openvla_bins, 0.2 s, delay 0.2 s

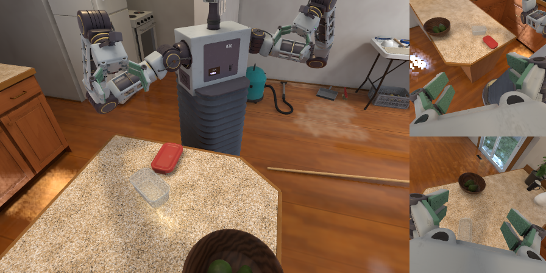R -213 -118 622, 45 88 -15, -83 35 -44, 112. L 323 -344 903, -60 80 8, -74 -59 32, 112. Camera 714, 0 -78 -63

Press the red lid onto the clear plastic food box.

128 128 128 128 128 128 255 128 115 118 128 128 128 255
